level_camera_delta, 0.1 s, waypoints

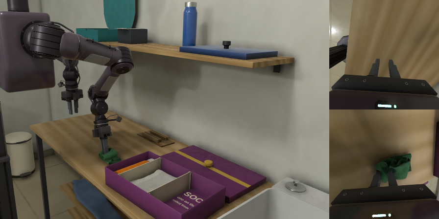R -266 590 1284, 16 95 -28, 47 -33 -82, 18. L -501 488 1593, 0 100 0, 59 0 81, 26. Base. Camera 607, 1 28 96, 100 -2 0

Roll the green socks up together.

R504498494499500498491 L500500500501500500500 B500499500
